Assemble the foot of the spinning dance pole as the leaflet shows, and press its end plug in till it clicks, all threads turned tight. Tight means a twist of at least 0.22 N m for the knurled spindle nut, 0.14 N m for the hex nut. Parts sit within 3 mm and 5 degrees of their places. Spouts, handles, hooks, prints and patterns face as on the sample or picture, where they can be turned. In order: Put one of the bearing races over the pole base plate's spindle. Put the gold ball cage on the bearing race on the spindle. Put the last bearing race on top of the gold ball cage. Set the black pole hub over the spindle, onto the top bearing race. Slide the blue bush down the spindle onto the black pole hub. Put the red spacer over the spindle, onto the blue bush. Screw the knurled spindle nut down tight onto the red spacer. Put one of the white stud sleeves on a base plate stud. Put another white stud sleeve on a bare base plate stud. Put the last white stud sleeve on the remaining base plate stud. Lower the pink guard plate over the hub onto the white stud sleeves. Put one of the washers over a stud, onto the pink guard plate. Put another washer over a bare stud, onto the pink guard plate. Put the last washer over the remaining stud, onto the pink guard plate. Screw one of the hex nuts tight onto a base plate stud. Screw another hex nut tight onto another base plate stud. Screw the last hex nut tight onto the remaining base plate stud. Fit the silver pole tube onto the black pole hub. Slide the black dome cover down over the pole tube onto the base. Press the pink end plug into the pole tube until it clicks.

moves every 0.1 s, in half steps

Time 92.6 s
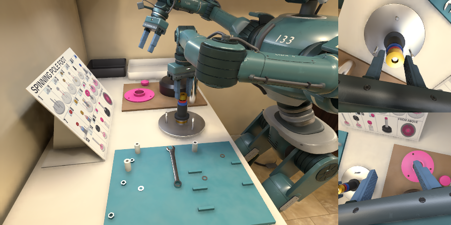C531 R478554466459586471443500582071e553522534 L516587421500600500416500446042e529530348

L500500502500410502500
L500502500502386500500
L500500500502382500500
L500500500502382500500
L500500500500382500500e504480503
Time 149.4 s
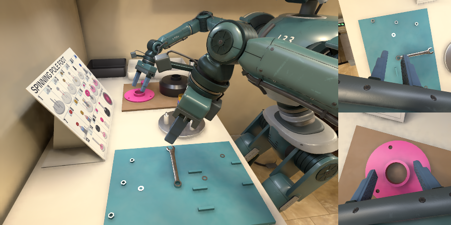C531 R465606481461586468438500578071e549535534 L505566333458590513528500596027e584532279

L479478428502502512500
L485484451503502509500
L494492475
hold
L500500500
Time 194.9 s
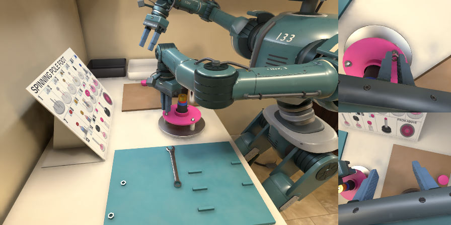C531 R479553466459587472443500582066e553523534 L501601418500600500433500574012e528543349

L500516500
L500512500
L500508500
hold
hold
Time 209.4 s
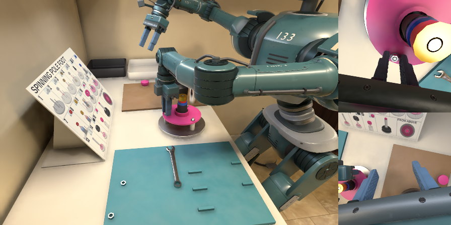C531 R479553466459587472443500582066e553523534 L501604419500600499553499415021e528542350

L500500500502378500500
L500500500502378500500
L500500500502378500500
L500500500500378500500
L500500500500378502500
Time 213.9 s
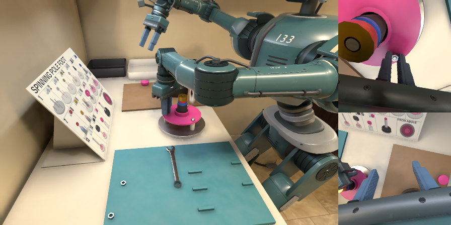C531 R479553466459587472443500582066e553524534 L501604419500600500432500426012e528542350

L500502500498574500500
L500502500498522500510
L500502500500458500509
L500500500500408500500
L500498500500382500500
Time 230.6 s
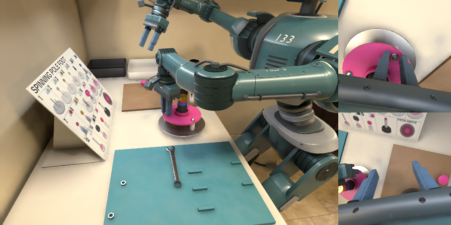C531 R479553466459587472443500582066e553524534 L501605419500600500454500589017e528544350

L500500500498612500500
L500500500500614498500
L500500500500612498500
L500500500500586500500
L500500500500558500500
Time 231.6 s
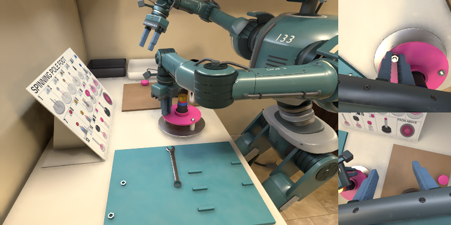C531 R479553466459587472443500582066e553524534 L501605419500600500572500569013e528543350

L500502500498596500500
L500502500498584500500
L500502500500558500500
L500500500500542500500
L500500500500538500500
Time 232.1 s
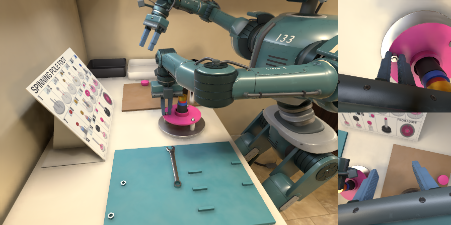C531 R479553466459587472443500582066e553524534 L501605419500600500599500515013e528543350

L500500500500538500500
L500500500500544500500
L500500500500568500500
L500500500500594500500
L500500500498612500500
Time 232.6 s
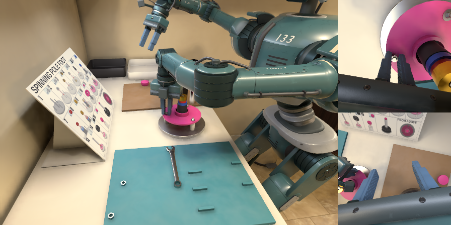C531 R479553466459587472443500582066e553524534 L501605419500600500593500463013e528543350

L500500500498612500500
L500500500500586500500
L500500500500558500500
L500502500500542500500
L500502500500538500500
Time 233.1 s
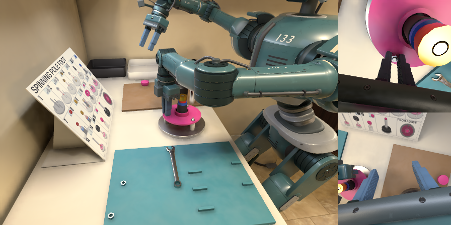C531 R479553466459587472443500582066e553524534 L501605419500600500547500412013e528542350

L500502500500538500500
L500502500500542500500
L500502500498568500500
L500502500498594500500
L500502500498584498500
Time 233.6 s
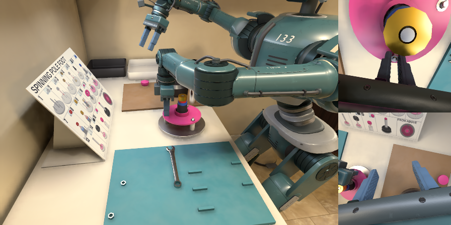C531 R479553466459587472443500582066e553524534 L501605419500600500498500400014e528542350

L500500500500560498500
L500502500500544500500
L500502500500540500500
L500500500500538500500
L500502500500542500500
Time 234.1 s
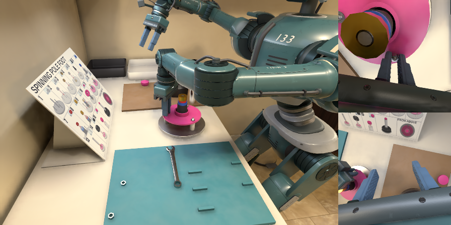C531 R479553466459587472443500582066e553524534 L501605419500600500455500411013e528542350

L500502500498568500500
L500500500498588500500
L500502500498566500500
L500502500500528500510
L500500500500494500508
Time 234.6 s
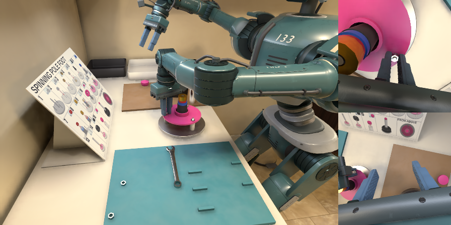C531 R479553466459587472443500582066e553524534 L501605419500600500418500442018e528542350

L500500500500474500500
L500500500500466500500
L500500500500464500500
L500500500500464500500
L500500500500458500500
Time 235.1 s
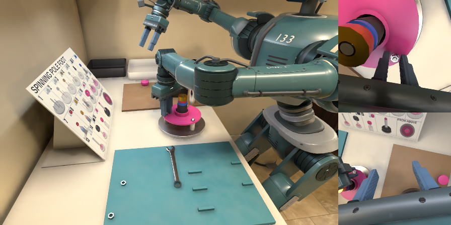C531 R479553466459587472443500582066e553524534 L501605419500600500435500424021e528542350

L500500500500434502500
L500500500502408502500
L500500500502394500500
L500500500502392500500
L500500500500390500500
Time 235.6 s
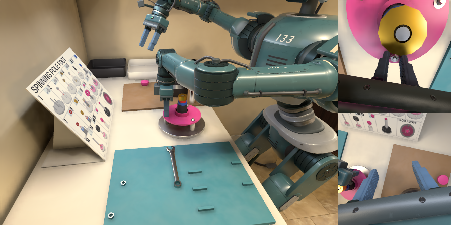C531 R479553466459587472443500582066e553524534 L501605419500600500511500401021e528542350

L500500500500390500500
L500500500502390500500
L500500500502390500500
L500500500502390500500
L500500500500390500500
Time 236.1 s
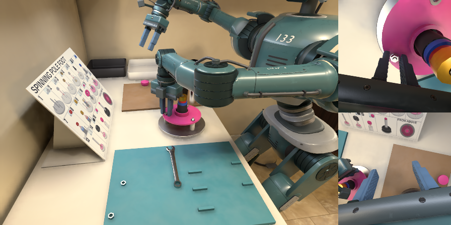C531 R479553466459587472443500582066e553524534 L501605419500600500589500454021e528543350

L500500500500390500500
L500498500500390500500
L500500500500390502500
L500500500500398502500
L500500502502434500500
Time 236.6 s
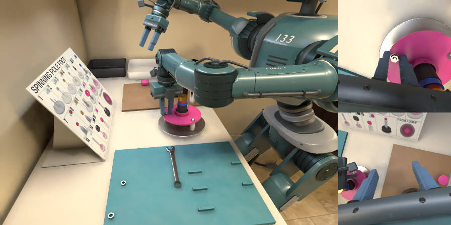C531 R479553466459587472443500582066e553524534 L501605419500600499588500547021e528543350

L500500500502474500500
L500500500
hold
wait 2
L500500500500500500479
L500498500
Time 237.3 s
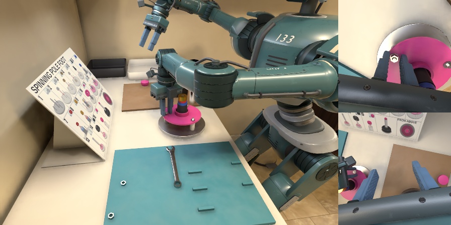C531 R479553466459587472443500582066e553524534 L501605419500600500582500557020e528543350

hold
hold
hold
hold
L500500500500520500500
L500500500500554500500
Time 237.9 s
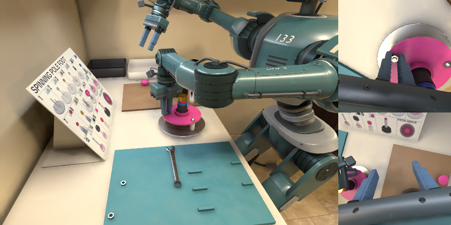C531 R479553466459587472443500582066e553524534 L501605419500600500584500554013e528543350

L500500500498582500500
L500500500498592500500
L500500500500580500500
L500500500500556500500
L500500500500538500500
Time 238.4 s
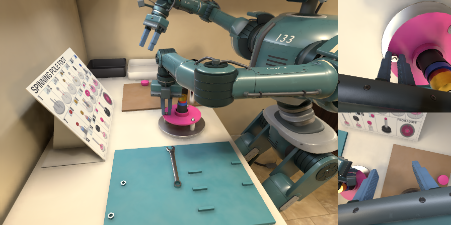C531 R479553466459587472443500582066e553524534 L501605419500600500600500490013e528543350

L500500500500530500500
L500500500500528500500
L500500500500528500500
L500500500498534500500
L500500500498546500500
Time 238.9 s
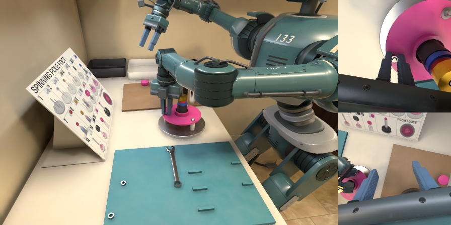C531 R479553466459587472443500582066e553524534 L501605419500600500594500465013e528543350

L500500500500546500500
L500500500500536500500
L500500500500526500500
L500500500500522500500
L498500500500520500500
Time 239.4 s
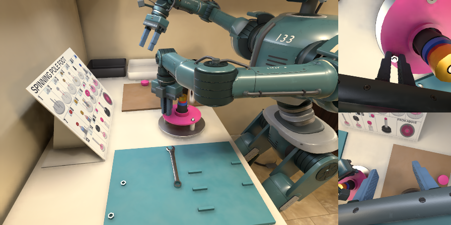C531 R479553466459587472443500582066e553524534 L501605419500600500580500440014e528542350

L498500500500520500500
L498500500500526500500
L498500500500540500500
L498500500500552500500
L500500500500556502500
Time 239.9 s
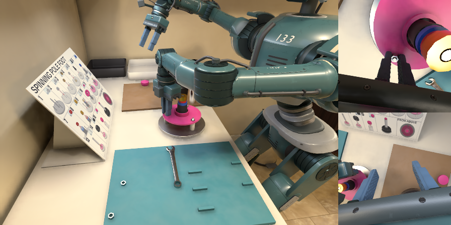C531 R479553466459587472443500582066e553524534 L501605419501600500559499419014e528542350

L500500500500554502500
L500500500500554500500
L500500500500542498500
L500500500500520500500
L500500500500506500500
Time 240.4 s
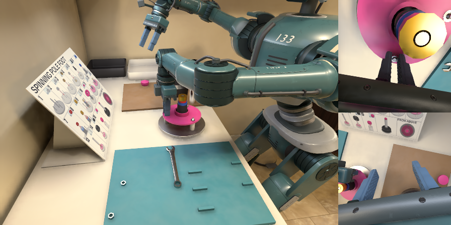C531 R479553466459587472443500582066e553524534 L501605419500600500525500403012e528542350

hold
hold
L500500502500520500500
L500500502500534500500
L500500502500528500500
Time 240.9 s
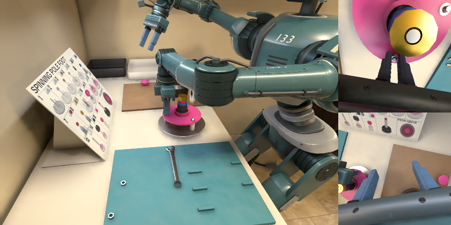C531 R479553466459587472443500582066e553524534 L501605419500600500511500401013e528542350

L500500500500514500500
hold
hold
L500500502500504500510
L500500502500502500508
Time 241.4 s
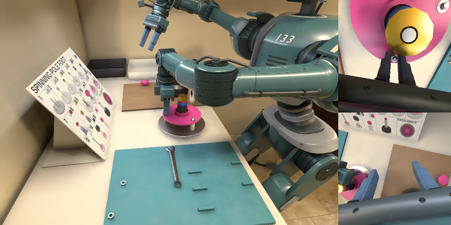C531 R479553466459587472443500582066e553524534 L501605419500600500508500400019e528542350

L500500500500502500500
hold
L498490498500500500500
L499470496500498500500
L493466483500488500500
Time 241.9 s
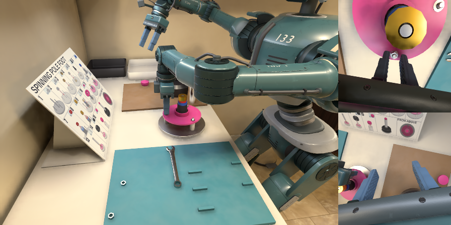C531 R479553466459587472443500582066e553524534 L501601418500600500509500400021e528541349

L486480463500474500500
L477498440500458500503
L470508422500446500500
L464514409500438500500
L462518405500434500500
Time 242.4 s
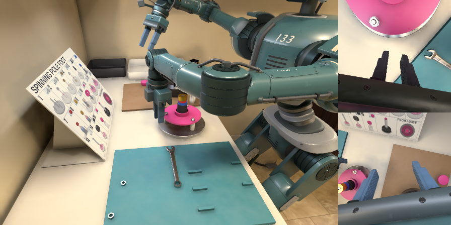C531 R479553466459586472443500582066e553524534 L494602400500600500551500414024e530540337

L461516403500434500500
L461516403500434500500
L461516403500432500500
L463516403500432500500
L463516401500432502500
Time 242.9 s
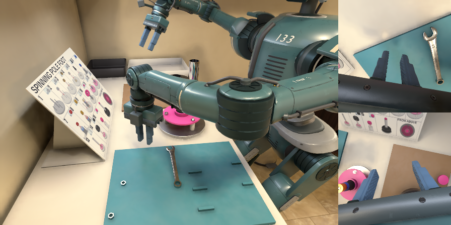C531 R479553466459586472443500582066e553524534 L484606374501600500591500459024e534542322

L461516401500432502500
L460516405500434500500
L464514409500438500500
L468512420500444500500
L474510433500454502500
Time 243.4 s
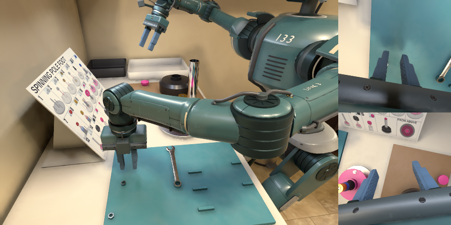C531 R479553466459586472443500582066e553524534 L475610351500600500599500513024e539544314

L480508448500466502500
L485506465500476500500
L491504480500486500500
hold
L500500498
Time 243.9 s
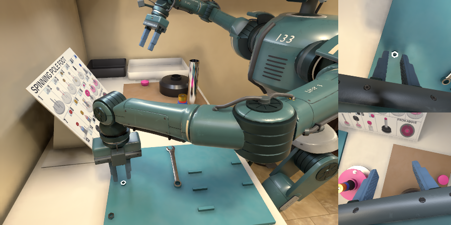C531 R479553466459587472443500582066e553524534 L472611344500600500596500528024e539545313

hold
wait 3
L500498500
hold
hold
hold
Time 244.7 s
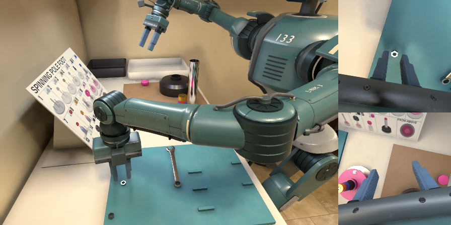C531 R479553466459587472443500582066e553524534 L473611344500600500596500528024e539545313

L500504500500492500500
L500510500500484500500
L500516498500478500500
L502520498500478500500
L502520498500484500500
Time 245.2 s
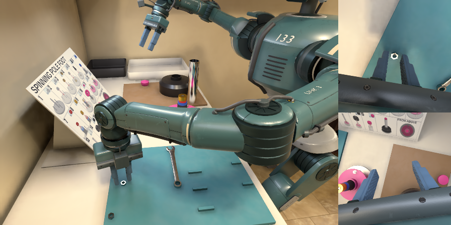C531 R479553466459587472443500582066e553524534 L473614344500600500591500542024e539546313

L502520498500492500500
hold
L500504500
hold
L500500500500500500476
hold
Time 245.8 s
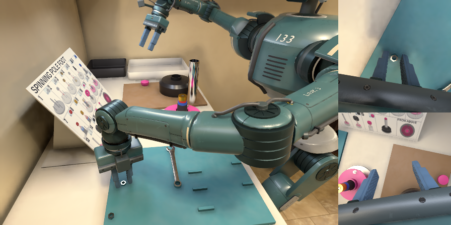C531 R479553466459587472443500582066e553524534 L473616344500600500590500544021e540548313

hold
hold
hold
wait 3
L501478504500498500500
L506456511500494500500
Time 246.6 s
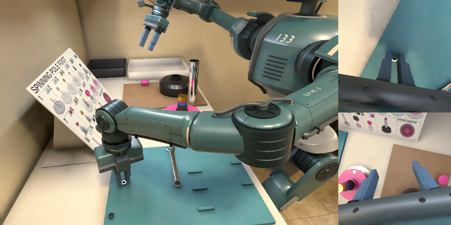C531 R479553466459587472443500582066e553524534 L473615344500600500590500544012e540547313

L519448535500484500500
L533458560500472500500
L539466573500464500500
L540468577500462500500
L542468578500462498500
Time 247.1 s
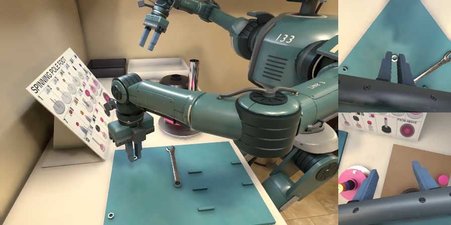C531 R479553466459587472443500582066e553524534 L481604359500600500576501565012e539542313

L542470578500462498500
L542470578500462500500
L542470578502462500500
L542468578502462500500
L543470576500460500500
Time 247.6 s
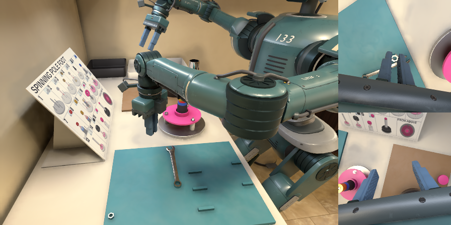C531 R479553466459587472443500582066e553524534 L491596379500600500550500586012e536538319

L542470578500460500500
L542470578500462500500
L542468578500462500500
L542468578500462500500
L542470578502462500500
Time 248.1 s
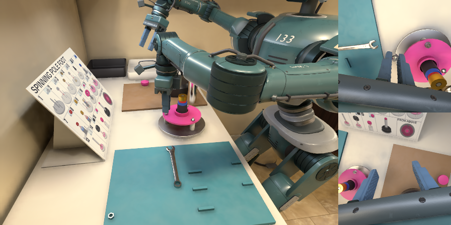C531 R479553466459587472443500582066e553524534 L502587399500600499518501598012e531534331

L543470576502462500500
L543468576500460500500
L540470577500460500500
L542470578502462500500
L540474577502462500500
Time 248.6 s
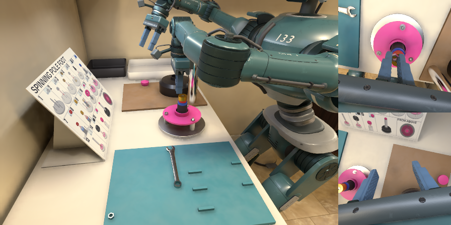C531 R479553466459587472443500582066e553524534 L513579419500600500483500599012e529528347

L543492576500462500500
L539518573500464500500
L530558555502472500500
L519586535502482500500
L510584516
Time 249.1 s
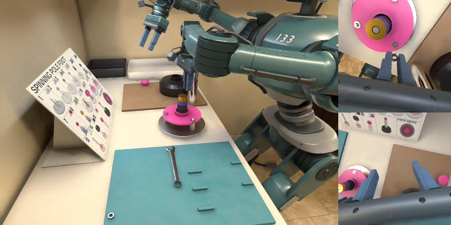C531 R479553466459587472443500582066e553524534 L522588435500600500457500590012e529531361

L503562507500498500500
L500534500
hold
hold
hold
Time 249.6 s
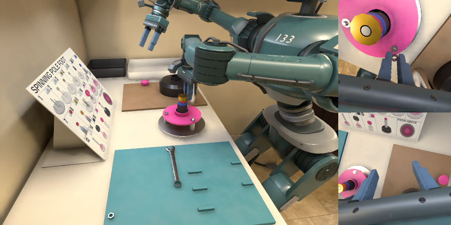C531 R479553466459587472443500582066e553524534 L522596436500600500456500590012e528535362

L498508500
L496520497
L496524497
L498520500
L500512500
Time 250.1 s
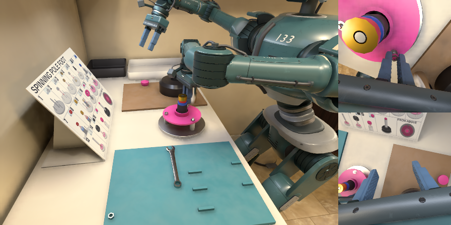C531 R479553466459587472443500582066e553524534 L522601436500600500456500590012e528537362

hold
hold
L500504500
L500508500
L500510500
L500508500
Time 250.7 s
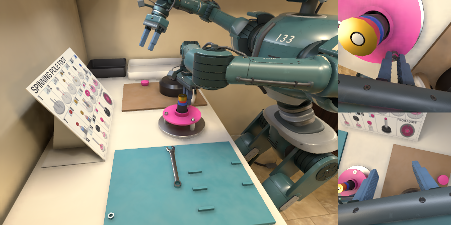C531 R479553466459587472443500582066e553524534 L522602436500600499456500590012e528538362

hold
L498502502502500500500
hold
hold
L498502502500544500500
L498502502500586500500
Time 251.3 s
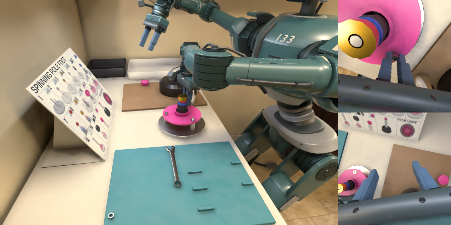C531 R479553466459586472443500582066e553524534 L522603435500600500466500594012e528539362

L498502502500608500500
L498502500500610500500
L498502500500612500500
L498502500500612500500
L498502500498612500500
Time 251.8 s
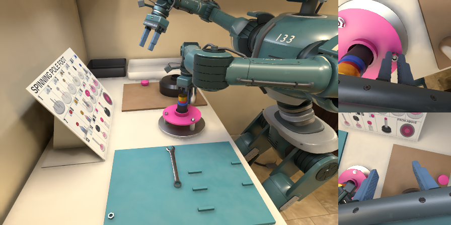C531 R479553466459586472443500582066e553524534 L522603435500600500558500581012e528539362

L498502500498612500500
L498502500498610500500
L498502500498604500500
L498502500500568500500
L498502500500520500510
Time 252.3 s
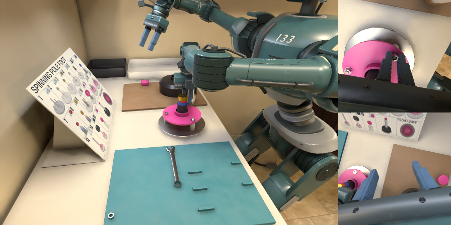C531 R479553466459586472443500582066e553524534 L522603436500600500600500507012e528539362

L498502500500458500509
L500502500500410500500
L500500500500386500500
L500500500500384500500
L500500500500384500500
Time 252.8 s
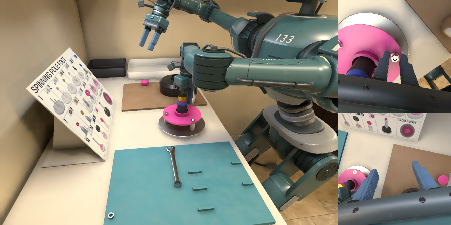C531 R479553466459587472443500582066e553524534 L521603435501600500571500571021e528539362

L500500500500382502500
L500500500500382502500
L500500500502384500500
L500500500502382500500
L500500500500390500500
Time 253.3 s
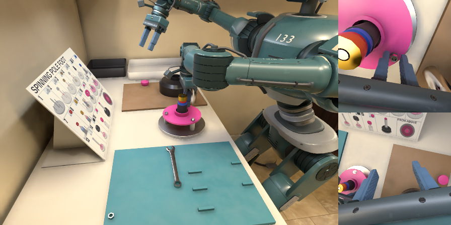C531 R479553466459587472443500582066e553524534 L521603435500600500474500597021e528539362

L500500500500430500500
L500500500500472500500
hold
hold
L500498500500546500479
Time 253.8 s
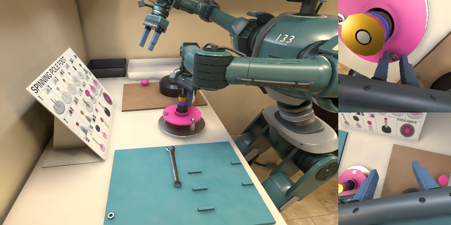C531 R479553466459587472443500582066e553524534 L521603436500600500445500584021e528538362

L500498500500594500500
L500498500500616500500
L500500502500616500500
L500500500498618500500
L500500500498618500500
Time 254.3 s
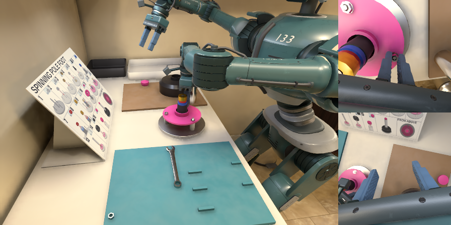C531 R479553466459587472443500582066e553524534 L521603436500600500536500593012e528539362

L500500500500618500500
L500500500500618500500
L500500500498618500500
L500500500498608500500
L500500500500570500500
